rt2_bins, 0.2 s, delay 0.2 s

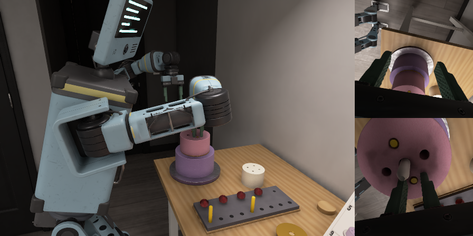R 434 9 1061, 0 0 -100, 98 -20 0, 22. L 403 287 1156, 0 -16 -99, 100 0 0, 70. Base. Camera 72 -913 1478, 27 91 -33, 96 -29 -1

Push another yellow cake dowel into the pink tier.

0 128 128 128 128 128 128 204 128 128 128 128 128 128 93 128 128 128
